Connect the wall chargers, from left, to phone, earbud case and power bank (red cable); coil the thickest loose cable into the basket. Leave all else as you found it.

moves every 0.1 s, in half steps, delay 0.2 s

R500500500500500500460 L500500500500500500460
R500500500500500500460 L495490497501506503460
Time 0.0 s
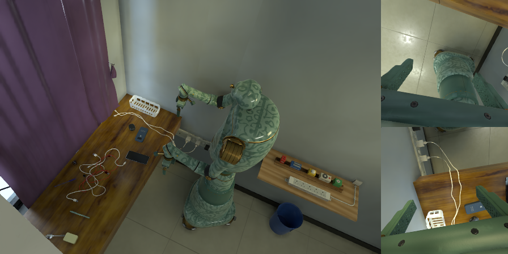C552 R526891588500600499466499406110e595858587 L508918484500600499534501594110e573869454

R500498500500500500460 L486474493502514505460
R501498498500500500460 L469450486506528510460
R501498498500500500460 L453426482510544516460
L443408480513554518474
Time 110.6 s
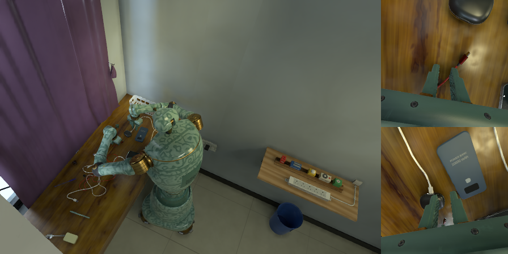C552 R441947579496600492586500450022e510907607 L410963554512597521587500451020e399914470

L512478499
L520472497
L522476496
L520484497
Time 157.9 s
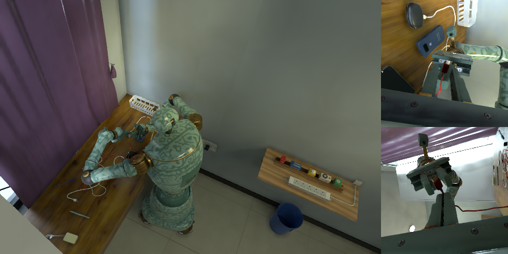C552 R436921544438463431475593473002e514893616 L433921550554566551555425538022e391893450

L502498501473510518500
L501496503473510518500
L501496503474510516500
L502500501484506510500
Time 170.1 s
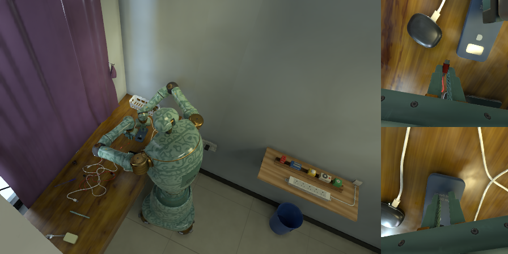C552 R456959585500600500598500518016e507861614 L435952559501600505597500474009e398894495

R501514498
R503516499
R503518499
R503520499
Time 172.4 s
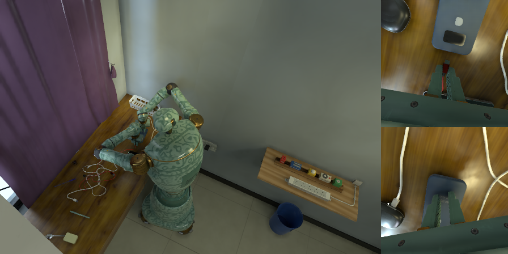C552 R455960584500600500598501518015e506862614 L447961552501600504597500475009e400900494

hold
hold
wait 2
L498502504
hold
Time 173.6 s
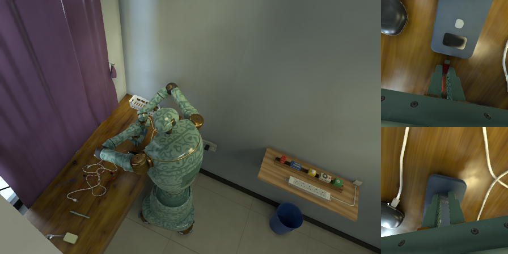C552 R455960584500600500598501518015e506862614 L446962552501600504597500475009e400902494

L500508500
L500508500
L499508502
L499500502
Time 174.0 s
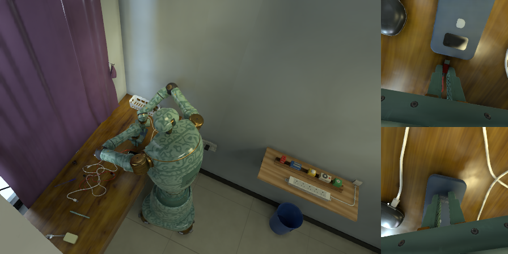C552 R455960584500600500598501518015e506862614 L446964552501600504597500475009e401902494

R503524499
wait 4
L501498503
L502496505
L502496505498502499500
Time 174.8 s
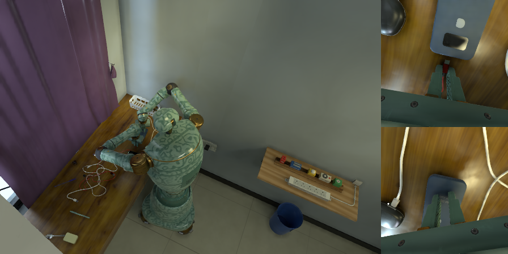C552 R455960584500600500598501518015e506862614 L447963553501600505597500475009e401902495

L500496504
hold
hold
hold
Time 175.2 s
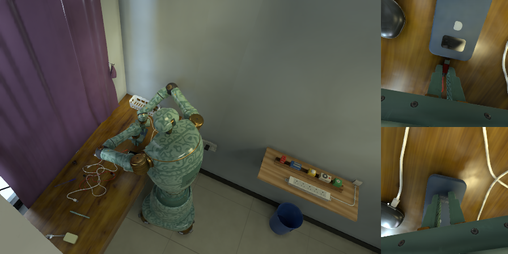C552 R455960584500600500598501518015e506862613 L447963553502600504597499474009e401902496

L501500503
L503500508
L503500511
L503502513
L501500512
L503500513502500501500
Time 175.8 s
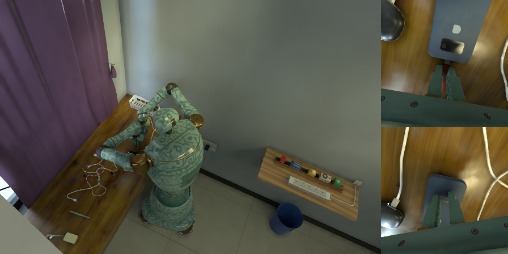C552 R455960584500600500598500518015e506862613 L448963555501600503597499474009e402902497

R503524499
hold
hold
L502500514
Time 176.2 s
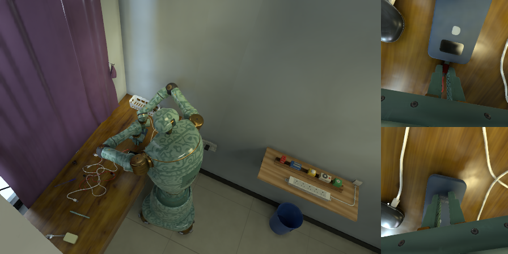C552 R455960584500600500598500518015e506862613 L448963555501600502597500474009e402901498

hold
hold
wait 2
L503502513505500498500
L503502513508500497500
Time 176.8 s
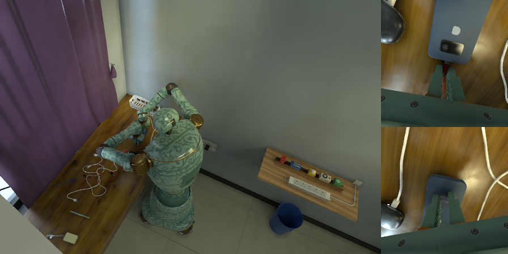C552 R455960584500600500598500517015e506862614 L448963555501600502597500474009e402901498

L503502513508500497500
L504502513508500497500
L503502515508500497500
L502502514511502497500
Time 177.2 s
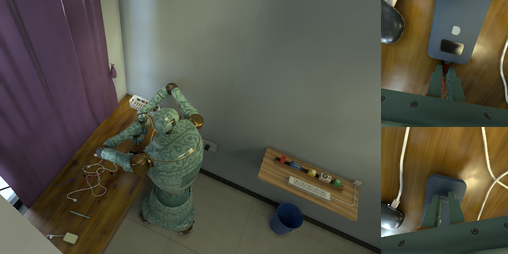C552 R456960584500600501598500517015e506862614 L448963555501600506597500474009e402902497

L502502514511502497500
L503502515508500497500
L503502515508500497500
hold
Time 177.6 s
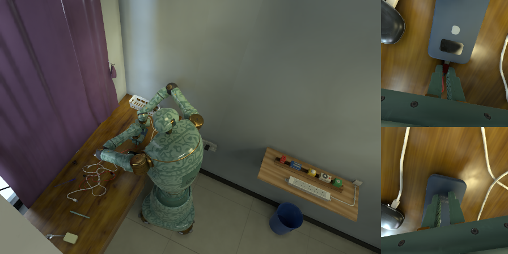C552 R456960585500600501598500517015e506862614 L448963555503600509596500474009e401903495

hold
hold
L503500513502500501500
L503500513500500500500
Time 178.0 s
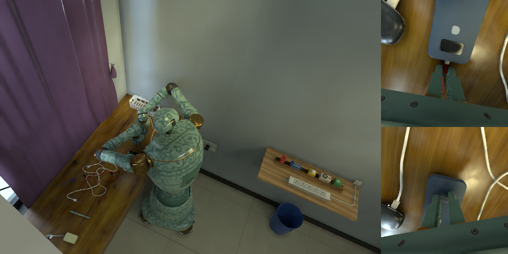C552 R456960585500600501599500517015e506862614 L448963556503599510597500474009e401904494

L503500513498500499500
L503500513498500499500
L503498513497500501500
L503498513497500501500
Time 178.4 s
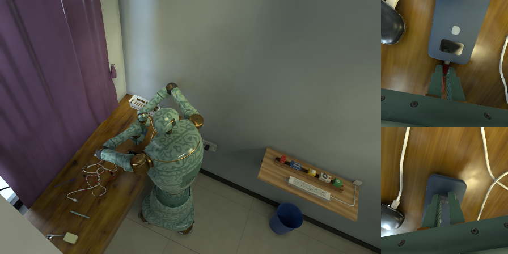C552 R456960585500600501599500517015e506862614 L448963556502600507597500474009e402903496

L503500511499500502500
L503500511500500500500
L503500513498500499500
L503498513498502499500
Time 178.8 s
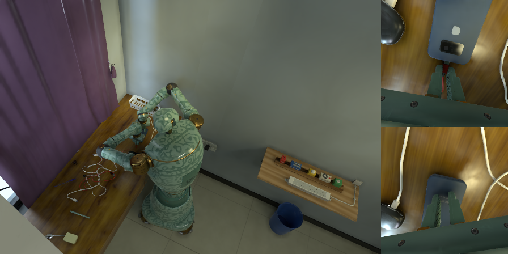C552 R456960585500600501599500517015e506862614 L448963556500600503597500474009e402901499

L503498513497502501500
L503498511497500501500
L502500510500500500500
L503500511500500500500
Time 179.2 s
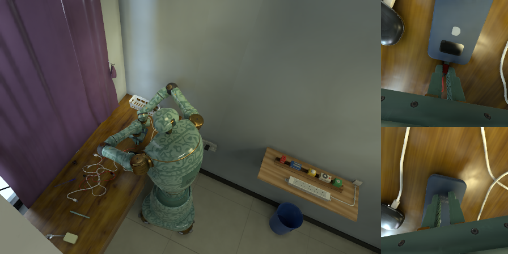C552 R456960585500600501599500517015e506862614 L448962555499600497597500474009e403900501

hold
hold
hold
hold
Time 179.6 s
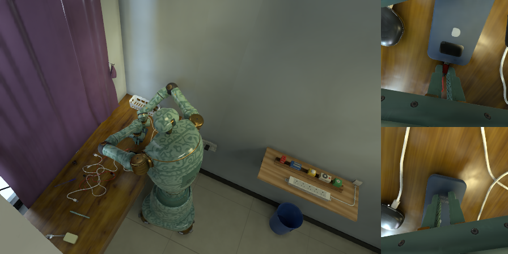C552 R456960585500600501599500517015e506862614 L448962556499600496597500474009e404899502

L502500510504500497500
L503500513506500496500
L503500513508500497500
L503500513511500497500
L503500513
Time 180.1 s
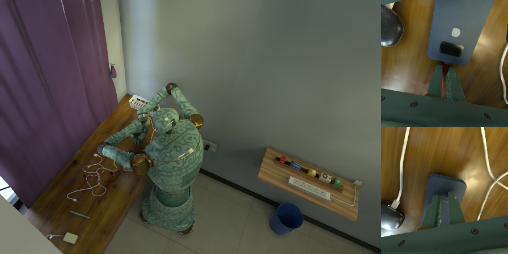C552 R456960585500600501599500517015e506862614 L448963556499600498597500474009e403900501

L503500513508500497500
L504500513508500497500
L503500513509500496500
L503500513509500496500
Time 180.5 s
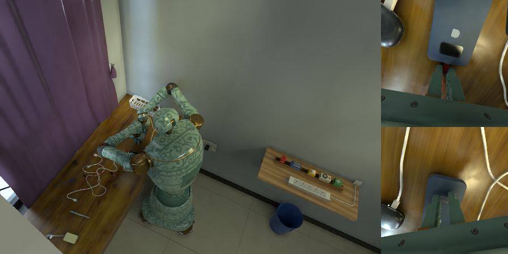C552 R456960585500600501599500517015e506862614 L448963557500600502597500474009e403901500

L502500510508500497500
hold
hold
L499500502
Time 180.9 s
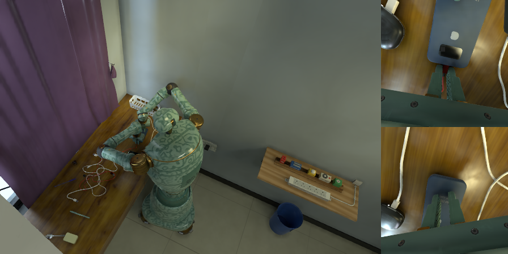C552 R456960585500600501599500517015e506862614 L448963557502600506597500474009e402902498

L501500503
L499498502
L500500500503500499512
hold
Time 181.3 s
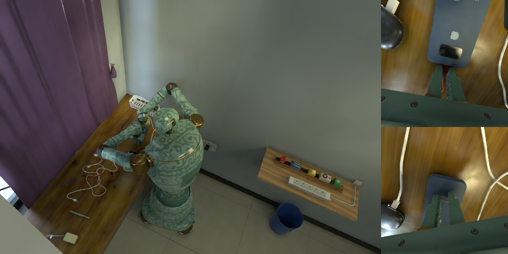C552 R456960585500600500599500517015e506862614 L448963557502600506597500474009e402902498

L498500499500500500500
L498500499
hold
hold
hold
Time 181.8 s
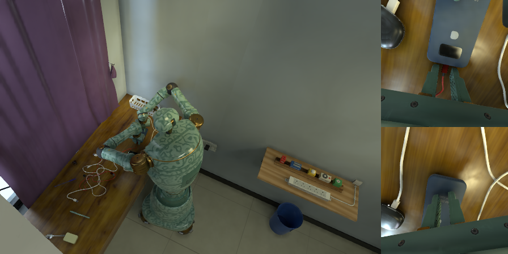C552 R456960585500600500599500517015e506862614 L448963557502600507597500474021e402902497

hold
hold
L498502499
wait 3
R503518495 L500492500
R503508495 L500480500
R502492492 L498462499
R500472491 L496448494500504500500
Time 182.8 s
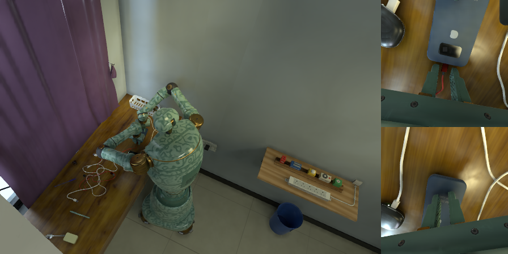C552 R456960584500600500598500517015e506862614 L448961557502600507597500474021e401901497

R497452485 L486438484500512500500
R495446475 L473436470497524501504
R491448469 L453442451496538503500
R490450468 L436446436496550503500
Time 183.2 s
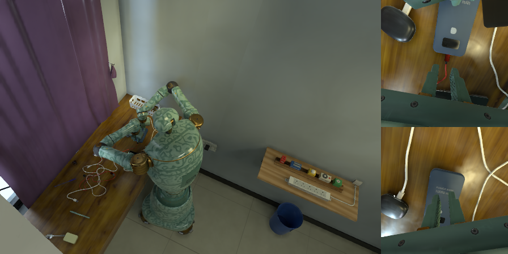C552 R455950580500600500598500518016e507856613 L444947552502600506592500462025e397892495

R493462474 L428450429496556503500e466474413
R498476483 L427452427495560504500e472478409
R499488493 L426454426495560504500e480478409
L424458425495560504500
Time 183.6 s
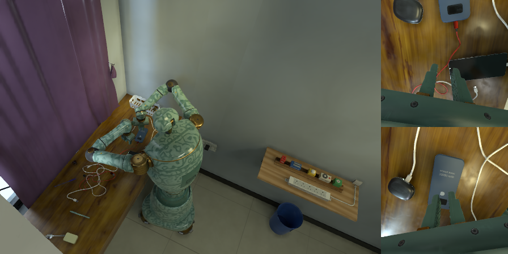C552 R454943576500600500598500518016e506851610 L428936537502600504568502427025e390886477

L423468422496560503500
L422478420498558504500
L421486417499558502500
L422490415499558502500
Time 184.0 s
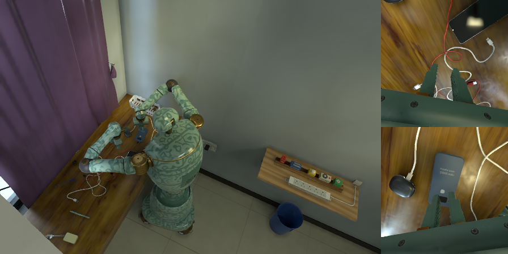C552 R453943576500600500598500518016e506851610 L414929522500600502536502407025e388882454

L422492415499558502500
L424492416499558502500
L425492419499556502500
L432492427499550502500
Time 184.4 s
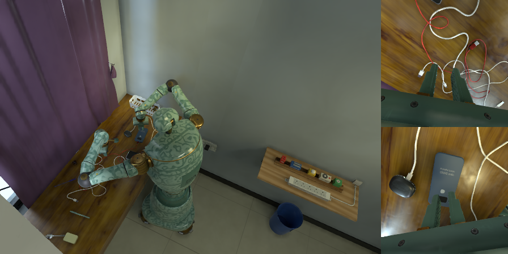C552 R453943576500600500598500518016e506851610 L397927504501600502493502400025e393881432

L448494444499538502500
L466496462501526503500
L484498483
L496498495
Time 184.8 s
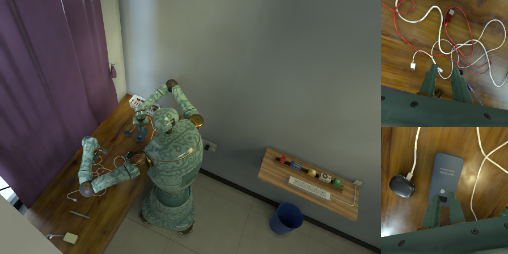C552 R453943576500600500598500518016e506851610 L385926492501600502464502407025e399877420

hold
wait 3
L503500499
hold
L503498499
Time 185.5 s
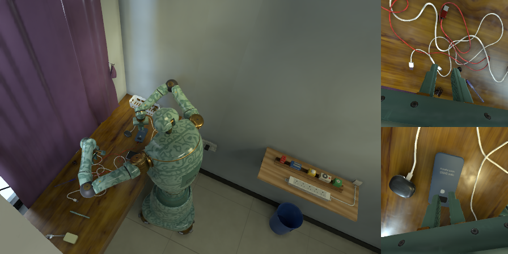C552 R453943576500600500598500518016e506851610 L385926491500600502463502407025e399877420

hold
L502498501500502500500
L500500500
L499502502500494500490
L500506504500484500500
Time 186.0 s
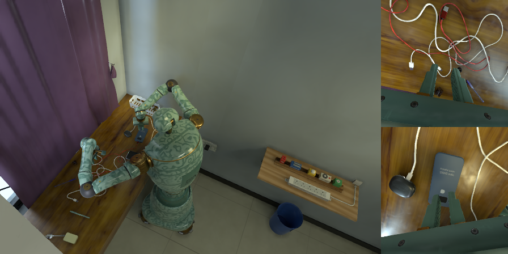C552 R453943576500600500598500518016e506851610 L385926491500600502462502407025e399877420

L501512512498472499500
L501520516498456499500
L500524522500446500500
L501528525499440502500
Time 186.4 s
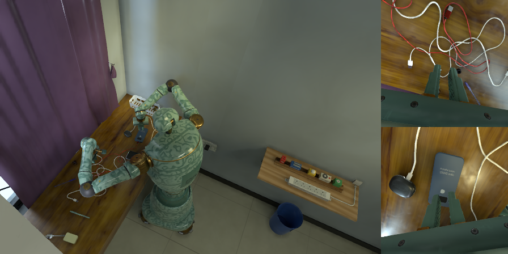C552 R453943576500600500598500518016e506851610 L385929494500600501483501401015e398879422

L501528525497436501500
L501528525498436499500
L501528525500436500500
L501528525500436500500
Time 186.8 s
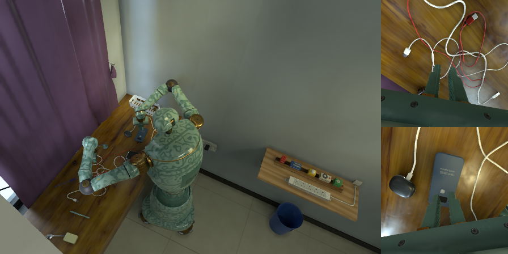C552 R453943576500600500598500518016e506851610 L385934498500600500524500403015e395882428

L499528524500436500500
L499528524500438500500
L502532523500440500500
L503538524500446500500
